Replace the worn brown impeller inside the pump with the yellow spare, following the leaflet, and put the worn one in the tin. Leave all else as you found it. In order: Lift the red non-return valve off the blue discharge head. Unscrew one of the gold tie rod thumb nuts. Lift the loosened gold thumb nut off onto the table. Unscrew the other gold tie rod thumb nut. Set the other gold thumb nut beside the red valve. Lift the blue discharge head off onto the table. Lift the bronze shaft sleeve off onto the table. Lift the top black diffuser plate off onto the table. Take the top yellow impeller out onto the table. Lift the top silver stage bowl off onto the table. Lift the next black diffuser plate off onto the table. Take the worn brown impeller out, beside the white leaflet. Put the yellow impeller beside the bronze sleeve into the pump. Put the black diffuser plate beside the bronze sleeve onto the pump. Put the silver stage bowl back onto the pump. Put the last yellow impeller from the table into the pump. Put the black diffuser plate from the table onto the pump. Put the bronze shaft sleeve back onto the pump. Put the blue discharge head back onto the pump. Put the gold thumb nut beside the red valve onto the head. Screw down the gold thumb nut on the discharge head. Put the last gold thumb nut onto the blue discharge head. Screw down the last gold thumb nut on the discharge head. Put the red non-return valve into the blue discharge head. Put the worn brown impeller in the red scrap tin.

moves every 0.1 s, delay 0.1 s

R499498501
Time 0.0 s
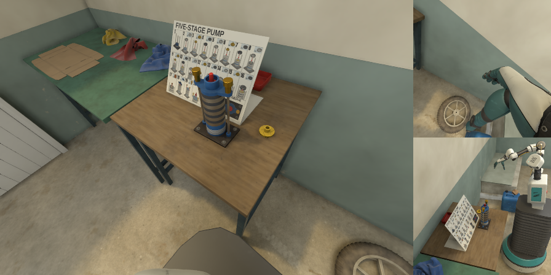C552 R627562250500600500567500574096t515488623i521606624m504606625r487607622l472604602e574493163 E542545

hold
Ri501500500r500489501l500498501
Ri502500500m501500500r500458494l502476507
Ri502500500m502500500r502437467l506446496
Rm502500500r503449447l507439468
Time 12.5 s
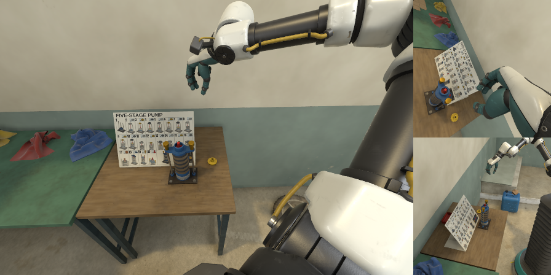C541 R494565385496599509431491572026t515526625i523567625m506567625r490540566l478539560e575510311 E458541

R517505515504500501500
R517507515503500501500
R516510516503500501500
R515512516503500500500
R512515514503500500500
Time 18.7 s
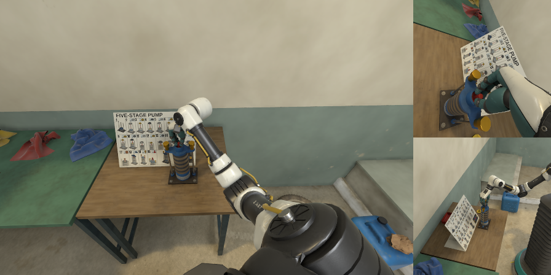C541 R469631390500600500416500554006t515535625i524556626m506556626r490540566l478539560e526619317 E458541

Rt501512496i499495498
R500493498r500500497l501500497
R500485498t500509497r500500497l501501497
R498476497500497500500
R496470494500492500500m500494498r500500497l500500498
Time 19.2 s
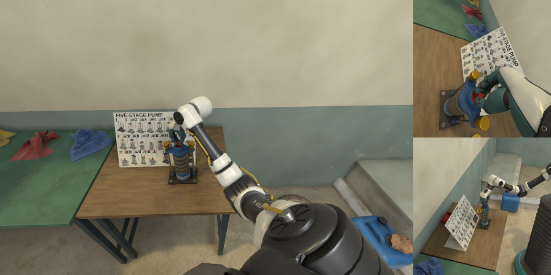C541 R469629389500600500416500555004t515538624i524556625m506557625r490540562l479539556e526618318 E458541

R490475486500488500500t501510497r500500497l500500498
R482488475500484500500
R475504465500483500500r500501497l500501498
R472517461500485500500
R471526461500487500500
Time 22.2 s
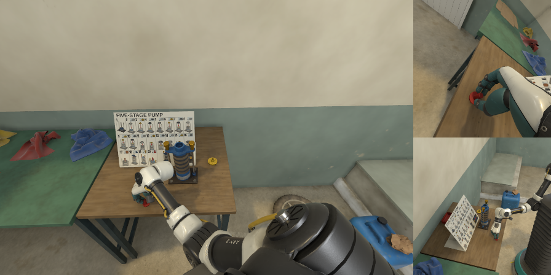C541 R430683352500600500400500507018t516531625i524564625m507564626r490543556l478541551e499630287 E458541

Rm500501500r500499504l500499503
Rr500500504
R500496499r500500502l500500502
R500488499r500500502
R501478499r500500502
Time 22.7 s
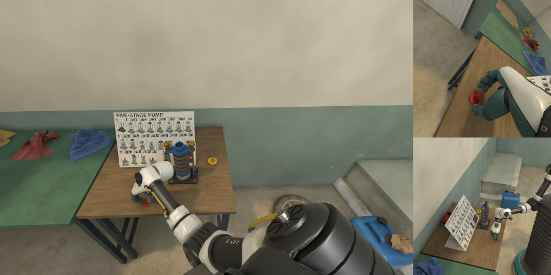C541 R430683352500600500400500507036t515521625i524573625m507572625r490541564l478540556e499630287 E458541

R506465502l501500501
R512455506500502499500r500499501l501500501
R519451512500510499500
R524453515500520500500l500499501
R529455517500528500500
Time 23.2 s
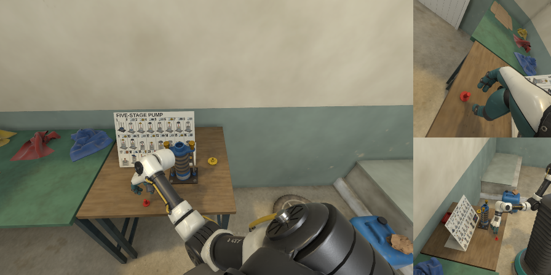C541 R435666354500600500401500512036t515521625i524573625m507572625r490540566l479540559e500630289 E458541

R531455518500531500500l500500501
R532456519500531500500
R533457520500530500500
R533459520500530500500
R534459522500532499500
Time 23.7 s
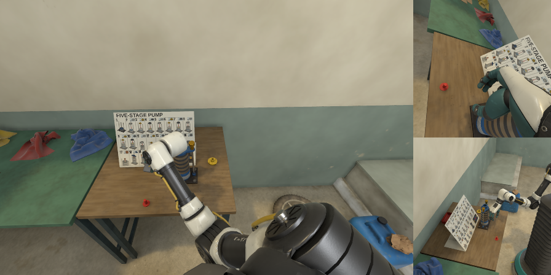C541 R452643365500600500422500563036t515521625i524573625m507572625r490540566l479539560e508631292 E458541

R534461523500534499500
R535464524500537500500
R534469525500539500500
R533475525500539499500
R529483524500540499500
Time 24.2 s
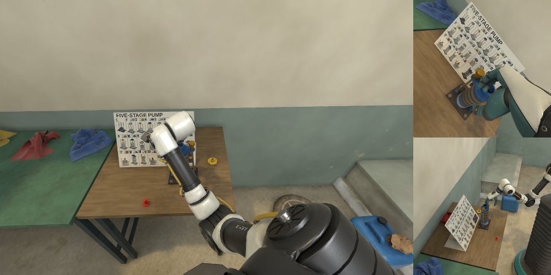C541 R470626377499600500474500596036t515521625i524573625m507572625r490540566l479539560e508627302 E458541

R525491522500541499500
R520498519500541499500
R516501516500539499500
R513507514500535499500
R511512511500529499500
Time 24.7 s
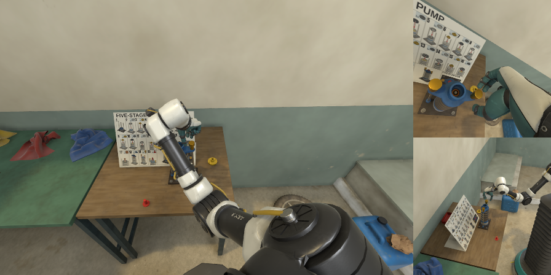C541 R481623388500600500541500591036t515521625i524573625m507572625r490540566l479539560e502620309 E458541

R507518506501518499500
R503519501501507500500
R500513498
hold
R499499498
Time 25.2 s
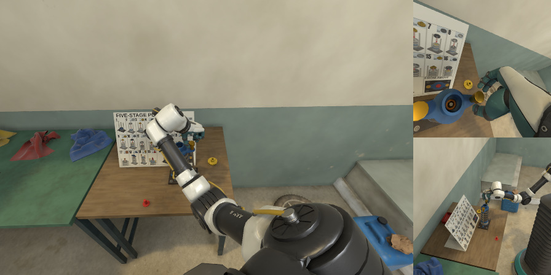C541 R483631390500600500560500580036t515521625i524573625m507572625r490540566l479539560e503621308 E458541

hold
hold
Rt500512500i500489500m500488500
hold
Rt500506499i499490500m500494499
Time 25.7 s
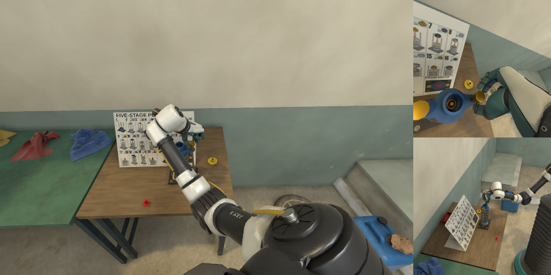C541 R483631390500600500560500580025t515527625i524567625m507566626r490540566l479539560e503621308 E458541

Rt500500499i499498500
Rt501512497i499496499m499494498r500501499l500500499
Rt502522494i499492497m499489496r500500497l501500497
hold
Rr500500497l501501497
R501498499500497500500i498492497r500500497l501500497
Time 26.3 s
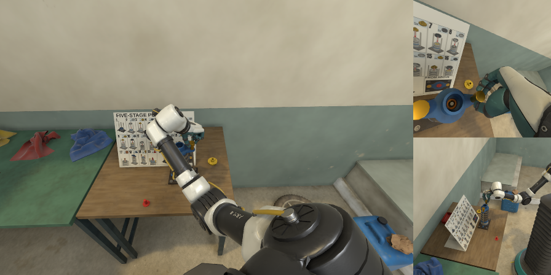C541 R483631390500600500560500580019t515529625i524564625m506563625r490540563l479539557e503621308 E458541

R501498499500490500500r500500497
R500498499500480500500r500500497l500500498
R500498499500471500500t501521493i499491497m500490496r500501497l500500498
R500498499500462500500t501523492i499490497m500490496l500500498
R500498499500453500500t500523492r500501498l500501498
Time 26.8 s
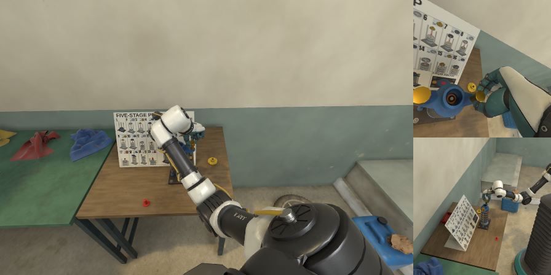C541 R483631390500600500539500592019t516529625i523564625m506563625r490540559l479540554e508623307 E458541

R500498499500447500500t500525491i498488497m500489496
R500498499500444500500t500527490i498488496m500488495r499501498l500501499
R500498499500444501500l500501499
R499498498500445501500r500501499
R499498498500446501500
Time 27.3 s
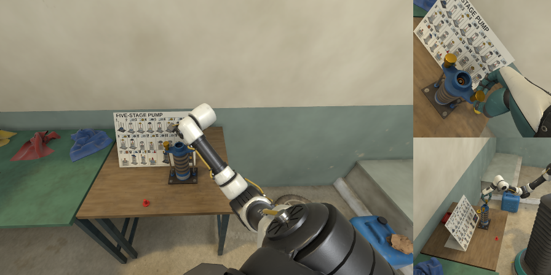C541 R483631391501600500445501583019t516530625i524564625m507563625r490542556l478541551e539620315 E458541

R499498498500445500500t500526490r500502499
R500498498499445500500
R500498498499445500500
R500498498499445501500
R500499498499445501500
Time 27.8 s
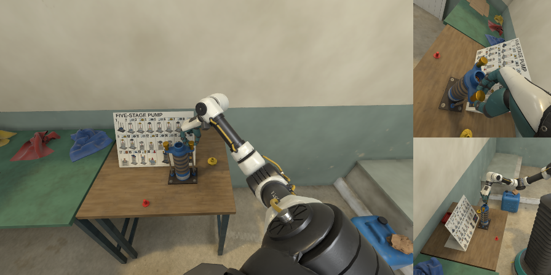C542 R483631390501600500400501504019t514530624i524564625m507564626r490543556l478541551e539608326 E458541

R500498498500456500500
R499498497500476500500
R500498497
hold
hold
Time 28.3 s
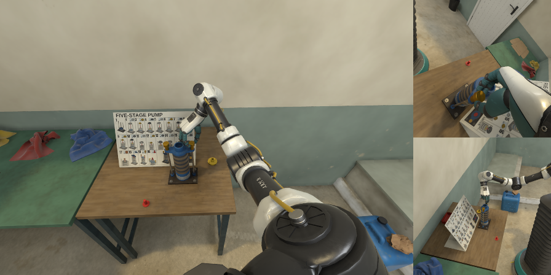C542 R483631390500600500411500455019t514530624i524563625m507563625r490543556l478541551e528602331 E458541

R500498498500500500500
hold
hold
hold
R499498498501506499500t502516495i499493498m499492497
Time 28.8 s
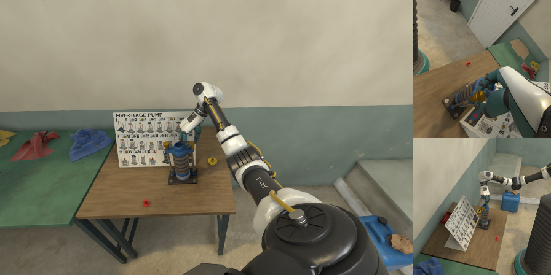C542 R483631390500600499411499455019t514530624i524563625m507563625r490543556l478541551e528601331 E458541

R499498498501513499500t500503500i500499500m500498500
R499498498501524500500t500498500i500502500m500502500
R499498498500534500500t500497500i500504500m500504500
R500499499500546500500t501494499i500507500m500507499r500499501l500499501
R500498499500553500500t502495499r500499502l500499504
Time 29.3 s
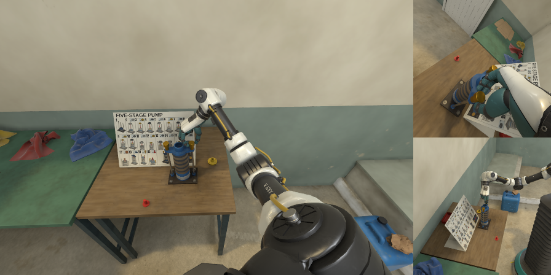C541 R483631390501600500400501491025t513526625i524566625m507566626r490543556l478541551e536606328 E458541

R500498498501556501500t502497500i500503500m500503500r500498506l500499503
R499498498501556501500t501500500r500499504l501499506
R498498498500556500500r500499506l501499504
R498498499500556500500r500499505l501499504
R499499499500556500500r500499504l500500502
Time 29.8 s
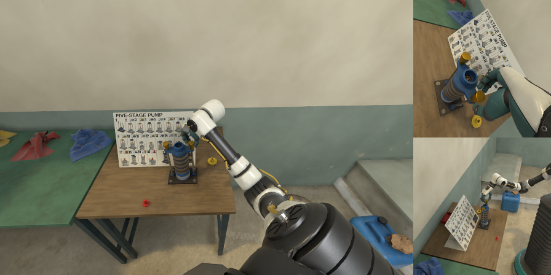C541 R483631390500600500435500576033t515523624i524570625m507571625r490541563l479539558e541618316 E458541

R499499499500557500500r500500502
R499499499500558499500r500500501l500500501
R499499498499559499500
R499499498499556499500
R499499498500549499500
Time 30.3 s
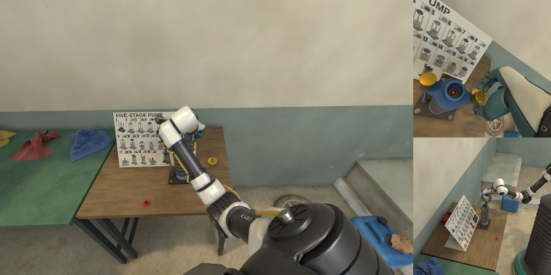C541 R483631391499600500528500596033t515523624i524570625m507571625r490540566l478539560e514625308 E458541

R499498498500535498500
R500498498500518499500
R500498498
hold
hold
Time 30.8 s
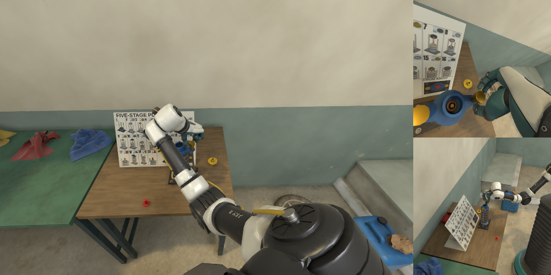C541 R483631390500600501564500577033t515523624i524570625m507571625r490540566l478539560e502620308 E458541

Rt500504500i500496500m500495500
hold
Rt500504500i500496500m500495500
Rt500504500i500496500m500495500
Ri500496500m500499499
Rt500501500i500496500m500500499
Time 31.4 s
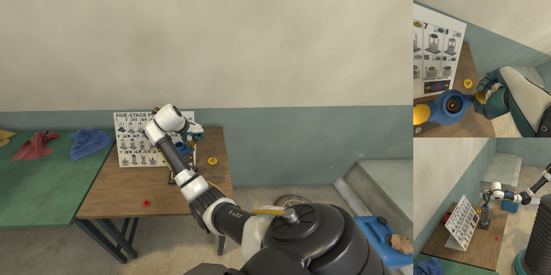C541 R483631390500600500564500577023t515528624i524565625m507565626r490540566l478539560e501620308 E458541

Rt500505499i499499500m500496499l500500499
Rt501510497i499497499m499493498r500500497l501500497
R500498498500498500500t501511497i499496498
R500498498500487500500t501512497i499495498m500493498r500500497l501501497
R500498499500473500500r500500497l501500497
R500498499500457500500m500493498r500500497l500500498
R500498499500447500500t500511497r500500497l500500498
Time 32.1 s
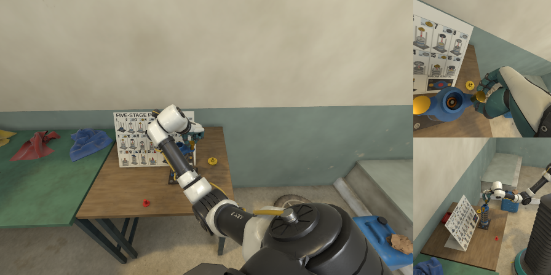C541 R483631390500600500543500590020t516529624i523564625m506564625r490540561l479540555e509624307 E458541

R500498499500443500500
R500498499500443500500t500514496i499494499m500492497r500501497l500501498
R500498498500443500500t499516495i499493498l500501498
R499498498500444500500t499517495m500492497l500501498
R499498498499444500500r499501498
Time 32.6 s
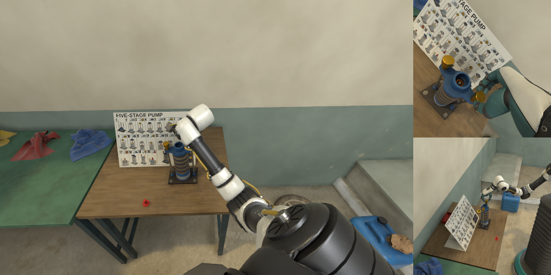C541 R483631390501600500450500586020t516529624i523564625m506564625r490541558l479541552e537621314 E458541

R500498499499444501500l500501499
R500498499499444501500
R500498499499443501500r500502499
R499499499499443500500
R499499499500443500500
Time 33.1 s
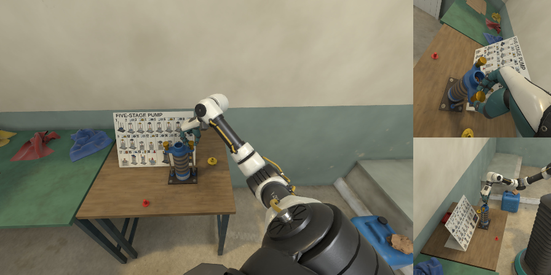C541 R483631390501600500401501517019t516529624i523563625m506564625r490542556l478542551e542610324 E458541

R499498499500453501500
R499498498500474501500
R499498498500491500500
Rt498516495
hold
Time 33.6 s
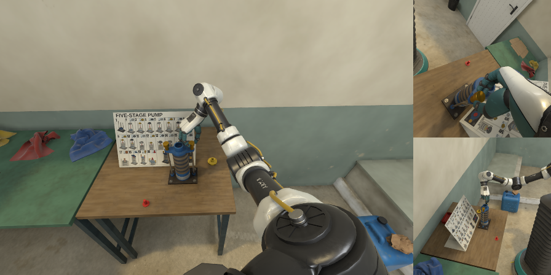C542 R483631390500600500410500456019t516529624i523563625m506563625r490543556l478542551e528602331 E458541

Rt498513496i500495499m500494498
R499498498500505500500t499505499i500498500m500497499
R499498499500511500500t500499500i500501500m500501500
R500498499500522500500t501498500i499504500m500503500
R500499499500533500500t501496500i500505500m500505500
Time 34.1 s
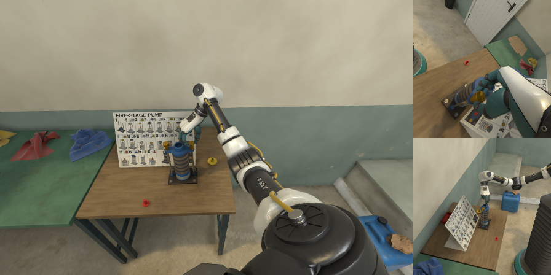C541 R483631390500600500408500461022t515527624i524564625m506564625r490543556l478542551e529603331 E458541

R501499498500544500500i500504500
R500499497500552500500i500501500m500504500
R500498497501556500500t499499500i500501500r500499502l500500503
R499498498501557500500i500501500r500498506l500499504
R499498499500556500500i500502500m500501500r500498504l501497504
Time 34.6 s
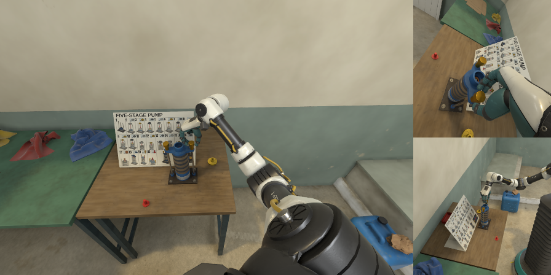C541 R483631390501600500407501536031t516523624i523568625m506570625r490543556l478542552e544613321 E458541

R498499499500556500500r500498506l501498505
R499499499500556500500r500499505l500500503
R499499499500557500500l500500503
R500499499500558499500r500500502
R499499498499559499500r500500501
